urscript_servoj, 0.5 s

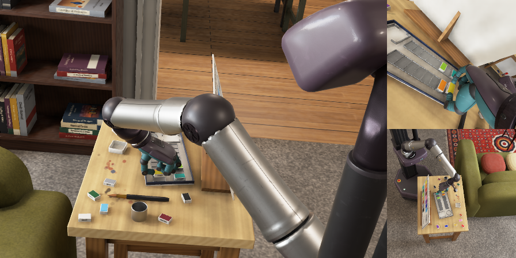R joints -26 53 -16 63 -17 87 127, 606 62 21, 0 0 -100, -33 -94 0, 15, tips 17 26 107, 18 66 108, 7 45 63, -10 43 56, -22 41 51. Torso joints 545. Base. Camera -326 554 818, 72 -45 -52, -48 -87 9
servoj([-0.4451, 0.9248, -0.2871, 1.0952, -0.3053, 1.5132, 2.2133])
rq_move(216)
set_thumb([0.017, 0.026, 0.107])
set_index([0.018, 0.066, 0.108])
set_middle([0.007, 0.045, 0.063])
set_ring([-0.010, 0.043, 0.056])
set_little([-0.022, 0.041, 0.051])
set_torso([0.545])
set_base([0.000, 0.000, 0.0000])

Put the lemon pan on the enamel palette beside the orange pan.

servoj([-0.4397, 0.9545, -0.2877, 1.0792, -0.2897, 1.5150, 2.2387])
rq_move(211)
set_thumb([0.017, 0.023, 0.107])
set_index([0.018, 0.068, 0.108])
set_ring([-0.011, 0.042, 0.057])
set_little([-0.021, 0.041, 0.052])
